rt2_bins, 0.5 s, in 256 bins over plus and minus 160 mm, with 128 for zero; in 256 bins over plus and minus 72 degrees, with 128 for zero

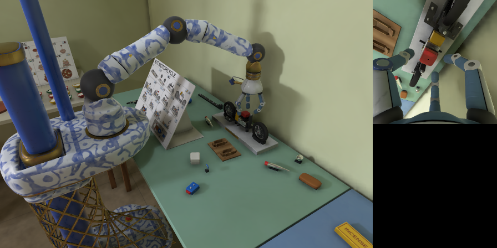R 652 -120 121, 1 -1 -100, 100 -2 1, 59, tips 0 -54 147, 25 15 147, -25 15 146. Base. Camera -48 -833 674, 40 74 -54, 87 -49 -3

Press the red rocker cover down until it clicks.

0 128 127 135 128 128 128 104 128 132 128 129 129 128 126 129 128 128 128 128
